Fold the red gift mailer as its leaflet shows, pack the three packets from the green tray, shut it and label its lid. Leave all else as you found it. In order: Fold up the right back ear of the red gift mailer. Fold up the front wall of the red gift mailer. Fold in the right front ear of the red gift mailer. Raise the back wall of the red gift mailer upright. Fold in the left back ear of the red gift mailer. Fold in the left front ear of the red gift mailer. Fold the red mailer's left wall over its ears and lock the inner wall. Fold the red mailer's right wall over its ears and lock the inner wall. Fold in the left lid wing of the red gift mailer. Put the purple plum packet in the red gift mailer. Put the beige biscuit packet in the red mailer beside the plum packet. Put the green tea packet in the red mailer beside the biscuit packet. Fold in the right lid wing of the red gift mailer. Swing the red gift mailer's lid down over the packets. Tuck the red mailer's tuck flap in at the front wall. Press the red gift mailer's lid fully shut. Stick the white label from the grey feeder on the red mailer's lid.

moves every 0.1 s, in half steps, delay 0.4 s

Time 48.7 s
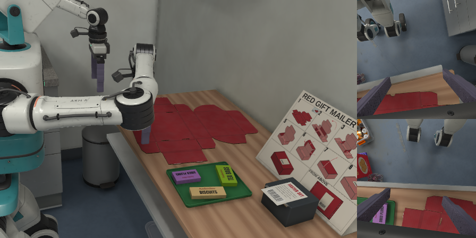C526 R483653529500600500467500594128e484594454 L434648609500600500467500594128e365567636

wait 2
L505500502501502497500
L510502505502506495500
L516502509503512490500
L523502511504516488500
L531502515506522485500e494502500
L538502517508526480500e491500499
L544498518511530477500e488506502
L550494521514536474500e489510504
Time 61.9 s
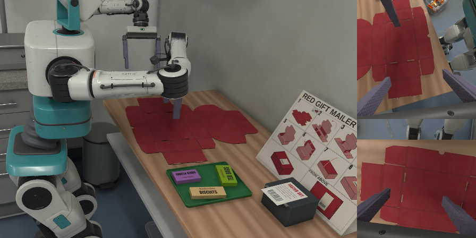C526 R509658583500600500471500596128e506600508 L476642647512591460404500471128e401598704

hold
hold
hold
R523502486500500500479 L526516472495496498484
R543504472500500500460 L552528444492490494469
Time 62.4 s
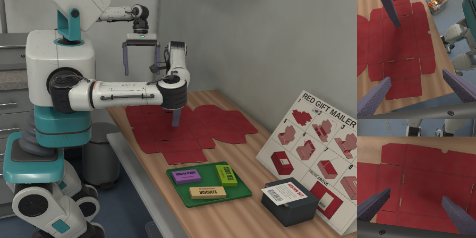C526 R509663583500600500471500596128e506605508 L476647647512591460404500471128e401603704

R554508466498500501460 L564534429490488495500
R552508467497500499460 L564532429490488495460
R550506468499500498460 L567532430489490493460e561496485
R551506465500500500460 L568532428487488494466e558498484
R551506465498500501460 L567532430487488494500e562502478
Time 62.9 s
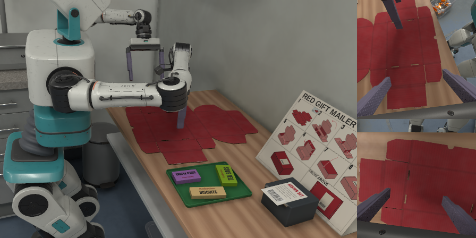C526 R516664578500600500471500596125e506606505 L485652637517588456406501466120e409602703

R552506467497500499460 L566534433489488493492
R553504469499500498460 L562536434489488493500
R550504468499500498460 L559542437487490494500
R550506468497500499460 L552556448487490494500
R550510468497500499460 L541568460487490494500
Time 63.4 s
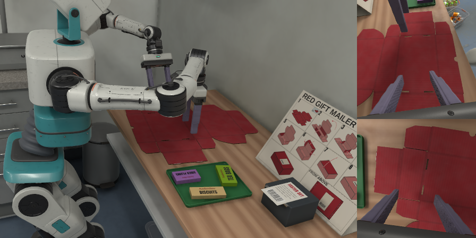C526 R530666569500600498471501596071e506607500 L503661618525583450410501456057e426602697

R549516470499500498464 L524564477490490495500
R545524472 L512552492494492496500
R536536477 L504538499497496497500
R528546482497500499500 L500530500
R518542490 L500526500e502506499
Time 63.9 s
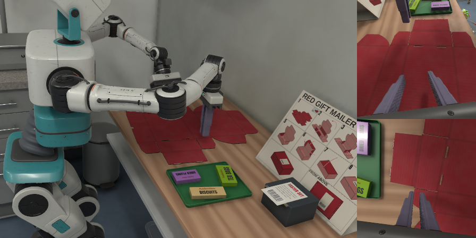C526 R544668561501600498471502596000e506609498 L515676605533576444414500449057e437610692

R508534497 L498536501e507506495
R503520501 L499538503
hold
hold
hold
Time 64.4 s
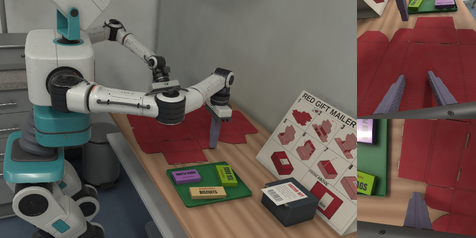C526 R550678557501600497471504596000e506613498 L515680604536573442415500447057e437613692

hold
R504502501
R506504500
hold
R504504501
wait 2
R500518506
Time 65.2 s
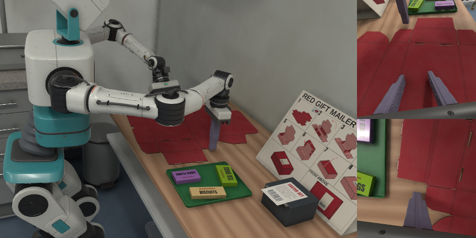C526 R550679556501600497471504596000e506614498 L515680604537572441415500447057e437613693

R498532513
R496526520
R497510522
R497508516
R499506509
R499496509
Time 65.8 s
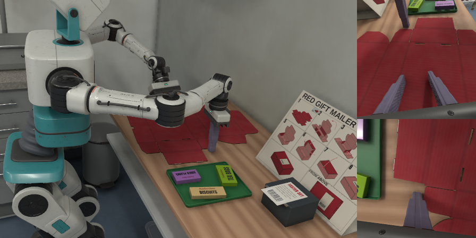C526 R550683559501600496471504596000e506616500 L515680604537572441415500447057e437613693

R499484511498500501500
R498462518496500499500
R495446527493498498500
R490444539493498498500
R487452549493498498500
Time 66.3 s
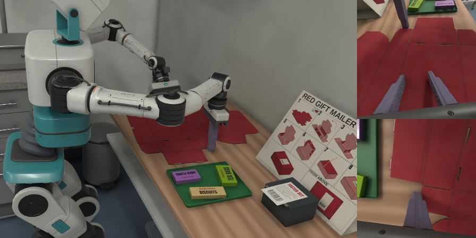C526 R549681560502600494472506596000e506615501 L515680604536572442415500447057e437613693

R486466558493500498500
R484478563494498500500
R483492567501498502500
R484502565507500502500
R484510565511500502500
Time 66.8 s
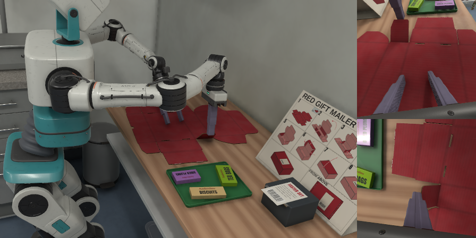C526 R547667568505599485472516595000e507607514 L515680604537572442415500447057e437613693

R484522565512500504500
R486534558512500504500
R488544551514500504500
R491554541512500504500
R494556532510500505500
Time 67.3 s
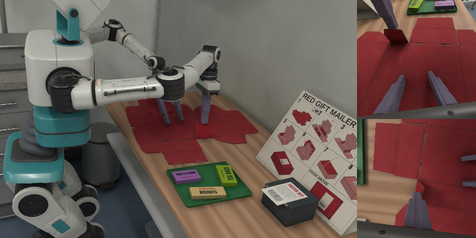C526 R542667586503599490471511595000e505607526 L515680604537572441415500447057e437613693

R498538518507500502500
R501510504
R506478494497500499500
R509454484491500499500
R510446475491500499500
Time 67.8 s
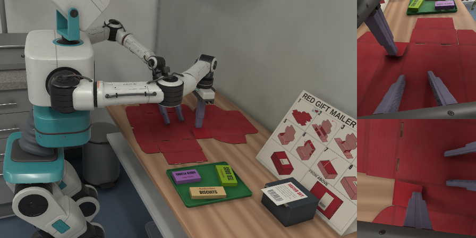C526 R538679595500600499471501596000e505614529 L515680604537572441415500447057e437613693

R514450466490500497500
R517458456489500498500
R511466454489502499500
R474470462496508499500
R431476473499518498500e505480441
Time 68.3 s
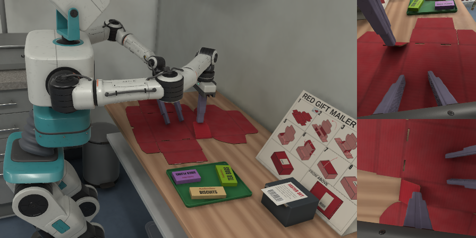C526 R540668590503600494471507595000e505608528 L515680604537572441415500447057e437613693

R411490482503540497500e504486446
R407508488504560499500e503500453
R406518490506568500500e502506463
R406520492506568500500
R406520492504570501500
